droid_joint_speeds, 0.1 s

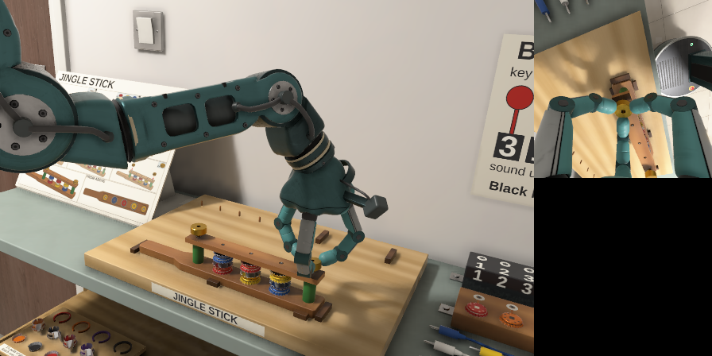R joints 30 14 85 -13 -60 -160, 456 -241 92, 0 0 -100, -68 73 -1, 20, tips 0 -19 136, 17 10 136, -15 8 135. Torso joints 827. Base. Camera -70 -461 414, 82 46 -33, 51 -86 5

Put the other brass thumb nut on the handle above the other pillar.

[0.04, 0.06, -0.05, 0.06, -0.06, -0.06, 0.96, 0.000, -0.025, 0.015, 0.030, 0.035, 0.025, -0.030, 0.000, 0.010, 0.000, 0.000, 0.000, 0.00]
